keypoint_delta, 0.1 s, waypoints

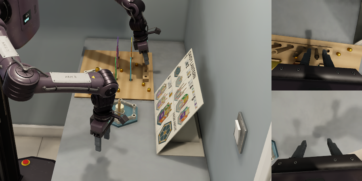R -81 1028 1148, -1 100 0, -37 0 -93, 64. L 100 1028 1777, 26 97 1, 3 0 -100, 34. Base. Camera 1123, 2 57 82, 100 -4 0

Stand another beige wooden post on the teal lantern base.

R500500499 L500500500499500533501500466 B500500500
